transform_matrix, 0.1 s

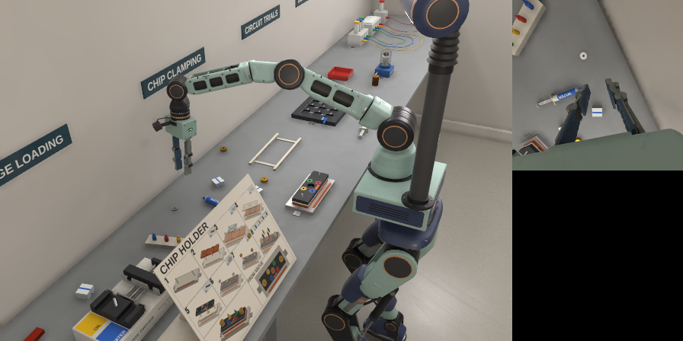R 684 224 126, 2 9 -100, 97 -26 0, 38. Base. Camera -231 1324 1011, 42 -73 -55, -88 -47 -4
matrix: 0.259 0.966 0.021 0.684 0.961 -0.260 0.093 0.224 0.095 -0.004 -0.995 0.126; gripper: 0.038
base: 0.000 0.000 0.000

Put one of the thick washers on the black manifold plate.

matrix: 0.259 0.966 0.021 0.684 0.961 -0.260 0.094 0.224 0.096 -0.004 -0.995 0.126
base: 0.000 0.028 0.000
